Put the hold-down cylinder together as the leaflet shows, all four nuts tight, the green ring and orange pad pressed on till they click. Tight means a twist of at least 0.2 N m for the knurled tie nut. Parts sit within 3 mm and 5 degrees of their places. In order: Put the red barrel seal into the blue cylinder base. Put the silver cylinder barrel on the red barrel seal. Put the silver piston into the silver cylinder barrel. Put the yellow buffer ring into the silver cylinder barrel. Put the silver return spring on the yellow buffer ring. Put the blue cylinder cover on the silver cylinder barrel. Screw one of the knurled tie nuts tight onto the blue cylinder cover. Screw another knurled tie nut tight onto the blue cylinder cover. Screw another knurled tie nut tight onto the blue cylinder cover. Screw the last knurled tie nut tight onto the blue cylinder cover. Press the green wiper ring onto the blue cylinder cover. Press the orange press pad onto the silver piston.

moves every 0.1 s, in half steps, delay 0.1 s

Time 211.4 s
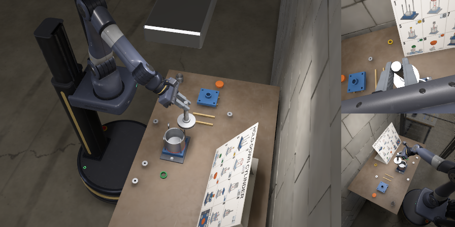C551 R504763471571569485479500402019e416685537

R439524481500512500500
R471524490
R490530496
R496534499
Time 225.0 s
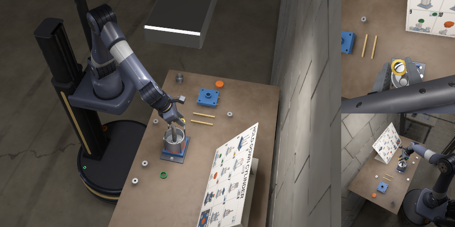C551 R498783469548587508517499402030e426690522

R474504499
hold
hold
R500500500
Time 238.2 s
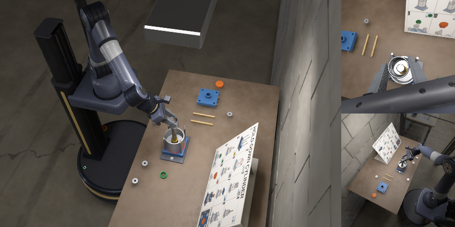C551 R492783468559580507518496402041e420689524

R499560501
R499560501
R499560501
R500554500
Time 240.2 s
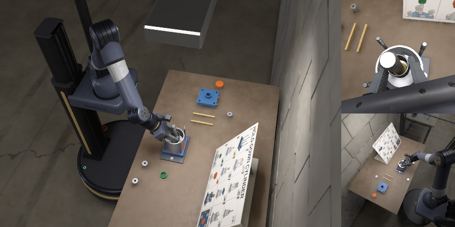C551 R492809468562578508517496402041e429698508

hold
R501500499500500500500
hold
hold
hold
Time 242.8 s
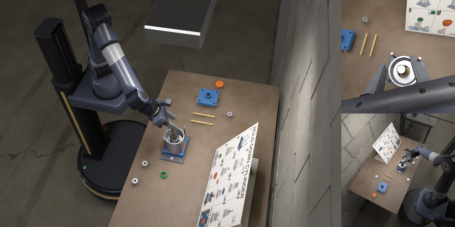C551 R493787469559580508518496402048e422690522

R533502556501476499540
R546514575501468499540
R549524581503466500540
R546526578503466500540
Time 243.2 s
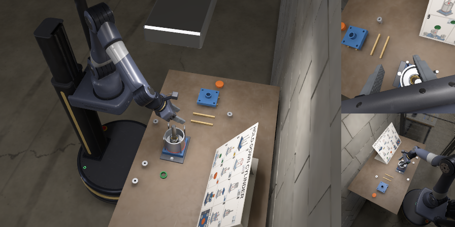C551 R500787480558580518534496406065e425690523

R543528575504464498536
R541530574504464498500
R541534574504464498500
R540534573504464498500
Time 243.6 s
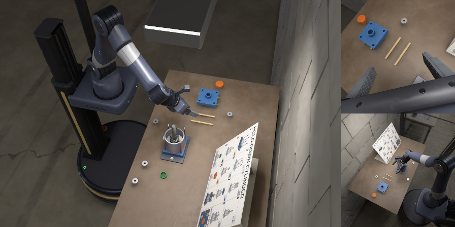C551 R508793495552579532555498416096e434693521

R540534570503466500500
R540538573503466500500
R540540575504466498500
R540542575504464498500
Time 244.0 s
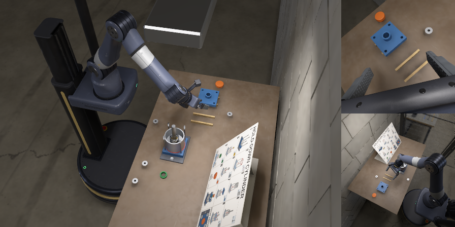C551 R519802513540578548577500436110e445699520

R541544574503466500500
R541548574503468500500
R535546566503472500500
R529542558503476500500
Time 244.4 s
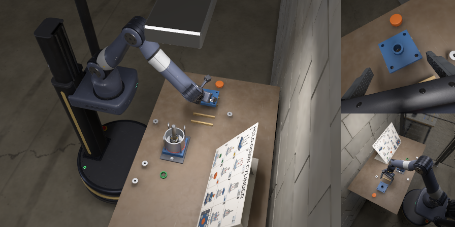C551 R528812529526577559591501458110e459707521

R523534544503482500500
R516526530501488499500
R508512515
hold
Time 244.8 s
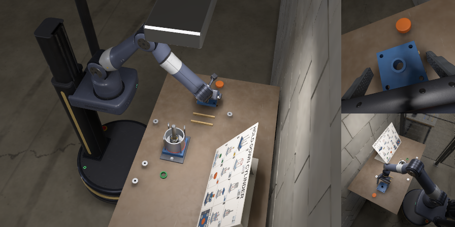C551 R533820539517576563596502472110e469715524

R499498499500500500500
hold
R497498500
R497500500
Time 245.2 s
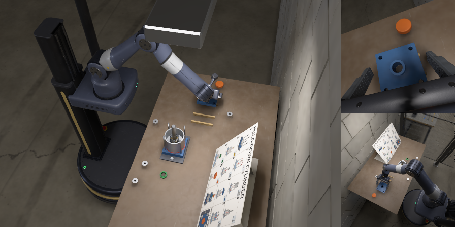C551 R534820540516576563596502473110e469716524

R494508500503498497500
R492520501504496496500
R493526502
R497526500
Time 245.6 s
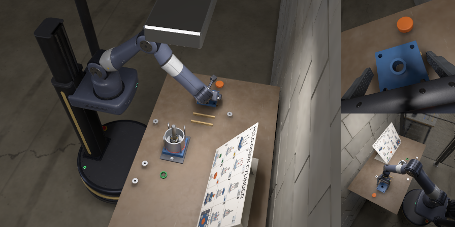C551 R533823540517574565597501474110e470717523

R497520500
R499514499
hold
hold
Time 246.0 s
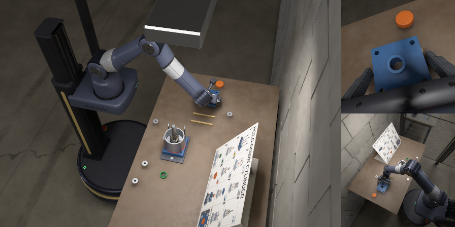C551 R533828540517574565597501475110e472720522

R497498500499500499474
hold
hold
hold
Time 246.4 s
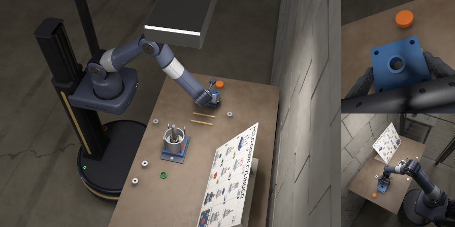C551 R533828540517575564597500474098e472720522

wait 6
R497498500
hold
hold
R497484500
R497466500
R497444500501500499500
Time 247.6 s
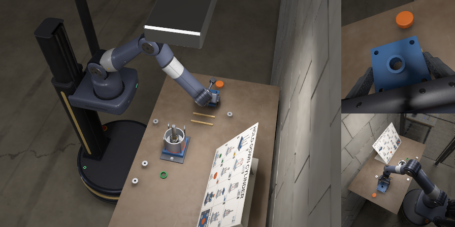C551 R533826540517575564597500474098e472719522

R497428497
R497410497
R499402499
R495418493500504500500
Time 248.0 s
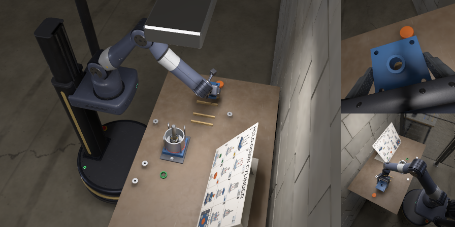C551 R532810540517574564597500474098e465711525

R490444484501510501500
R479456466503522500500
R468456448501532499500
R464458438500536500500
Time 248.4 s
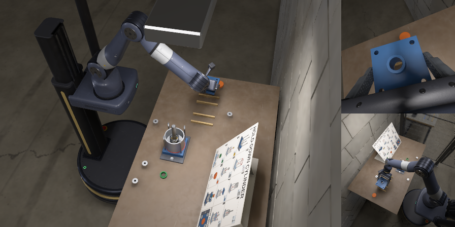C551 R530798534525574562593500463098e457704526

R465468440500536500500
R467474444500534500500
R467476444500534500500
R467478444500536500500
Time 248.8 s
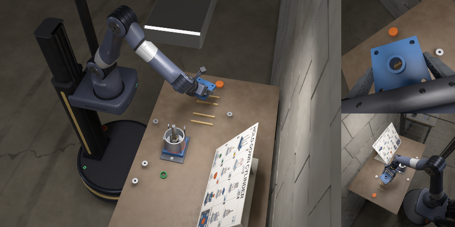C551 R523791522541574553580500439098e444696525

R467482447500536500500
R468484448500536500500
R468484445500536500500
R468484445500536500500
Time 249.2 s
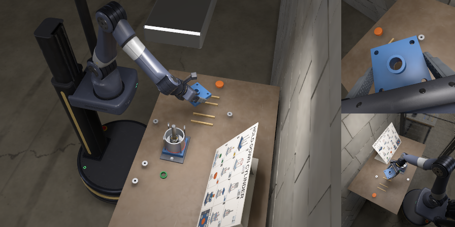C551 R517788511552574542562500422098e435692526

R468486445500536500500
R467486447500536500500
R467488447500536500500
R465488445500536500500
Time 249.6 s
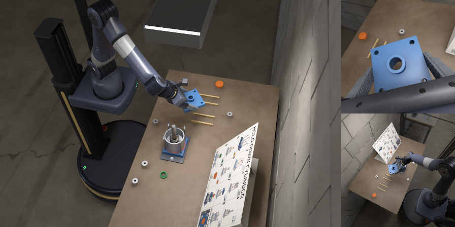C551 R509786498562574524536500407098e427689528

R465490443500536500500
R465490443500534500500
R464492444500534500500
R461494441500536500500
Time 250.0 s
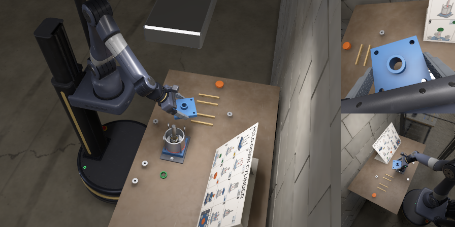C551 R502784485567574507510501400098e422687530

R462496440500536500500
R462498443500532500500
R464500450499528501500
R472502459499522501500
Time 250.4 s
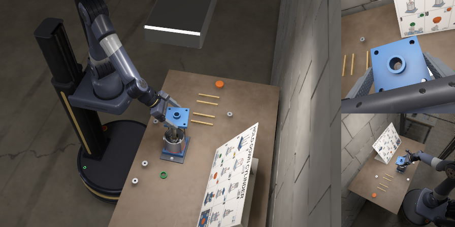C551 R494784473566575490484501401098e418687531

R480502469500516500500
R489500482
R496498496499502499500
hold
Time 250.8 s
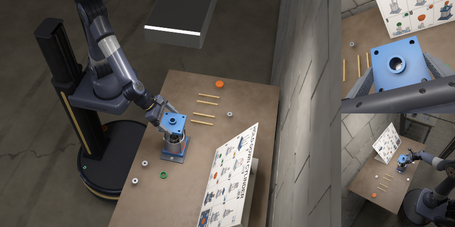C551 R491785467564575484475501403098e418687530

hold
hold
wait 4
R501500501
R501504501
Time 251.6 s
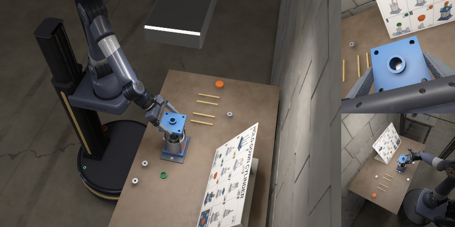C551 R491785467565575483475500403098e418687530

R501506501
R500508500
R500510500
R499510501500500500500
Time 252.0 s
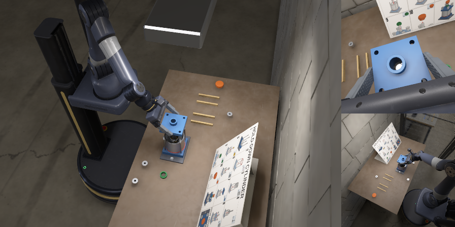C551 R491787467565575483475500403098e419687529

R499508501
R497508500
R497508500
R497508500
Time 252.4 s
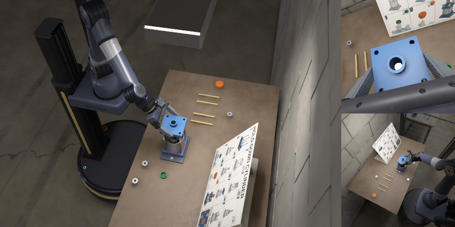C551 R491790467564575483475500403098e420688527

R499508501
R499508501
R499508501
R497508500
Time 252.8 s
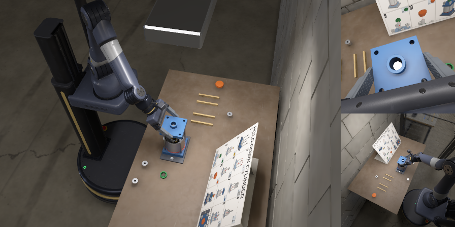C551 R491792467564575483475500403098e421688526

R500508500
R500508500
R499508501
R497508500
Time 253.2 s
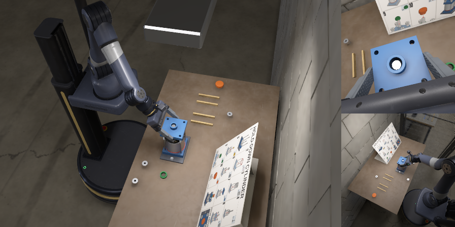C551 R491795467564575483475500403098e422689524

R497506500
hold
hold
hold
R499500501
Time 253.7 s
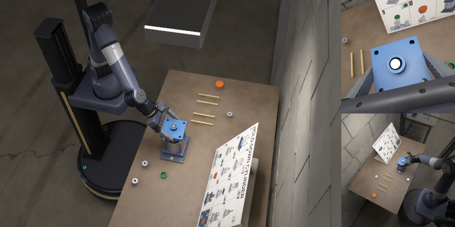C551 R491796467564575483475500403098e422689523

R499504501499500501500
R497506500
R497508500
R499508501
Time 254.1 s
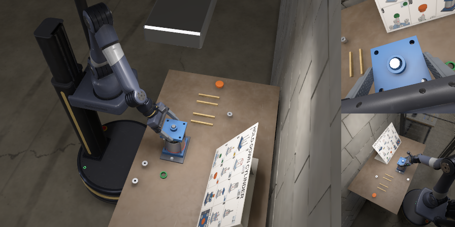C551 R491797467564575483475499403098e423690523

R497510500
R497510500
R497508500
R497508500
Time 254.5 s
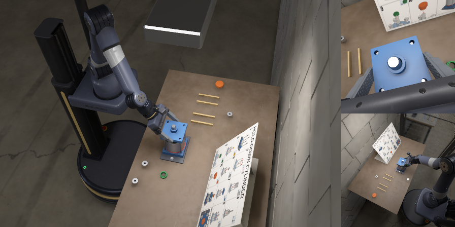C551 R491800467564575483475500403098e424690521

R497508500
R497508500
R497508500
R497508500
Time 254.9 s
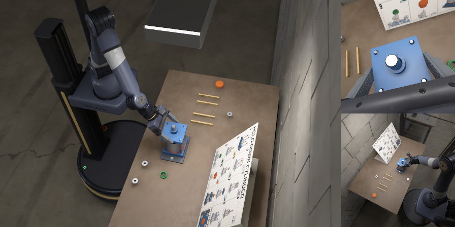C551 R491802467564575483475500403098e425691519

R497506500
R497508500
R496508502
R496508502
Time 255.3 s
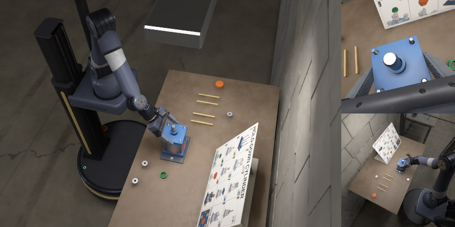C551 R491805467564575483475500403098e426692518

R496508502
R496506502
hold
hold
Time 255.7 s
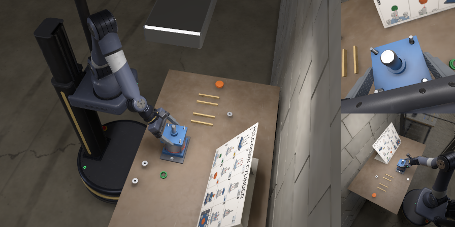C551 R491806467564575483475500403098e427693516

R499496501500500500500
hold
hold
hold
R499500501500500500512
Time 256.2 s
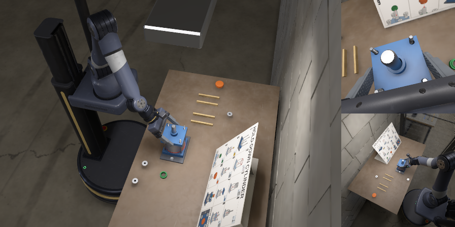C551 R491806467564575483475500403098e427693516

hold
hold
hold
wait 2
R499484499
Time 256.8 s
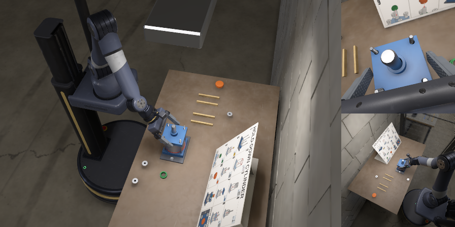C551 R491806467564575483475500403110e427693516

R497466500
R499446501
R500434500
R500426500
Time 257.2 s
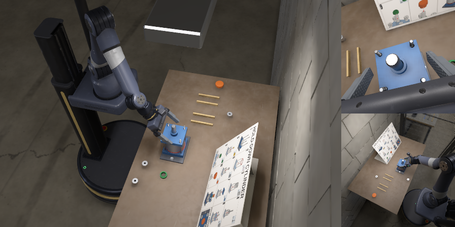C551 R491800467564575483475500403110e424690521

R499428501
R500450503500498503500
R498474506499494504460
R492488515496490507460
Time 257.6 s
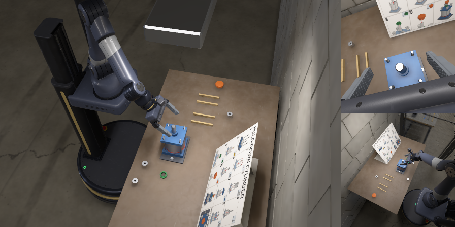C551 R491786468563575483475500403110e418687530

R486494522495484509460
R481500534494478513460
R476506540493472517462
R477508541494470519500
